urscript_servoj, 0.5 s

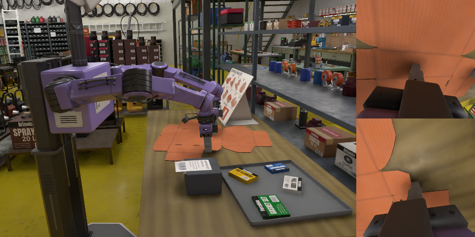R joints 102 18 61 77 -53 -75 81, 580 -71 21, 8 4 -100, -11 -99 -5, 0. L joints 93 29 71 65 -43 -81 46, 615 154 16, -2 -25 -97, -11 -96 25, 0. Torso joints 681. Base. Camera 527 -1191 486, -6 96 -28, 100 5 -3
servoj([1.7824, 0.3140, 1.0593, 1.3415, -0.9275, -1.3156, 1.4112]) # right
rq_move(255) # right
servoj([1.6183, 0.5138, 1.2334, 1.1369, -0.7509, -1.4090, 0.8089]) # left
rq_move(255) # left
set_torso([0.681])
set_base([0.000, 0.000, 0.0000])

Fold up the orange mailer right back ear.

servoj([1.8348, 0.4778, 1.0633, 1.6174, -1.3466, -0.9037, 1.5742]) # right
servoj([1.6033, 0.5062, 1.2338, 1.1203, -0.7468, -1.4051, 0.7980]) # left
set_torso([0.680])
set_base([0.000, 0.000, -0.0001])
